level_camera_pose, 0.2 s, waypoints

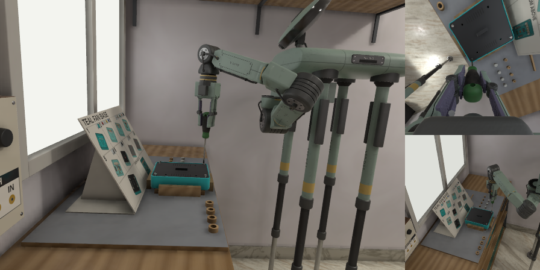R 20 141 1021, 0 100 -1, -89 0 46, 31. Base. Camera 1144, 1 19 98, 100 -6 0
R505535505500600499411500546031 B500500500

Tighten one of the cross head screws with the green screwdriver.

R505536506499600500446500584023
